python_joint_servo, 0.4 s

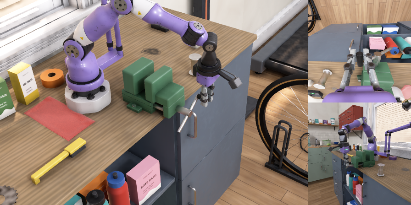R joints -20 40 79 -11 62 -151, 355 158 939, -7 7 -99, 0 -100 -7, 15. Camera 882 -671 1697, -52 59 -61, 77 63 -6
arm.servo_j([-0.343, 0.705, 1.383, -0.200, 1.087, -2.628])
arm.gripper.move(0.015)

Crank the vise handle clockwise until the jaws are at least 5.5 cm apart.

arm.servo_j([-0.128, 0.590, 1.525, -0.192, 1.068, -2.851])
arm.gripper.move(0.010)
